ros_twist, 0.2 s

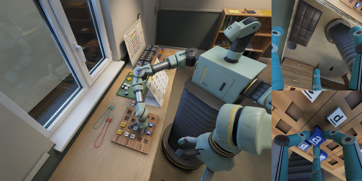R 497 -189 861, 0 0 -100, -66 -75 0, 32, tips 0 -25 146, 20 11 147, -21 12 147. L 560 210 1351, 0 0 -100, 0 -100 0, 142, tips 0 82 147, 71 -41 147, -71 -41 147. Base. Camera 776 196 1820, -37 -58 -73, -81 59 -6

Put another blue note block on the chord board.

right_twist: {linear: {x: -0.001, y: 0.001, z: -0.004}, angular: {x: -0.04, y: -0.01, z: 0.05}}
right_gripper: {position: 0.017}
right_thumb: {thumb_x: 0.000, thumb_y: 0.000, thumb_z: 0.000}
right_index: {index_x: 0.000, index_y: 0.000, index_z: 0.000}
right_middle: {middle_x: 0.000, middle_y: 0.000, middle_z: 0.000}
left_twist: {linear: {x: -0.001, y: -0.002, z: 0.001}, angular: {x: 0.00, y: 0.00, z: 0.00}}
left_gripper: {position: 0.142}
left_thumb: {thumb_x: 0.000, thumb_y: 0.000, thumb_z: 0.000}
left_index: {index_x: 0.000, index_y: 0.000, index_z: 0.000}
left_middle: {middle_x: 0.000, middle_y: 0.000, middle_z: 0.000}
cmd_vel: {linear: {x: 0.000, y: 0.000}, angular: {z: 0.00}}
